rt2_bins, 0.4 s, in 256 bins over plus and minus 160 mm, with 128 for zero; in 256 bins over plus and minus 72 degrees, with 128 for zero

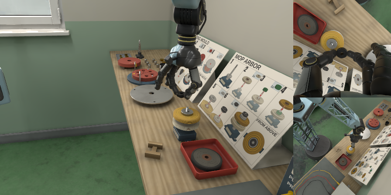R 705 -137 1023, 0 0 -100, -7 100 0, 29, tips 0 -28 175, 30 94 176, 0 24 178, -30 96 176. Base. Camera 137 -635 1372, 56 69 -45, 78 -62 2

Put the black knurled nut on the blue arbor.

0 126 113 128 128 128 197 231 128 128 128 128 128 128 128 128 128 128 128 128 128 128 128
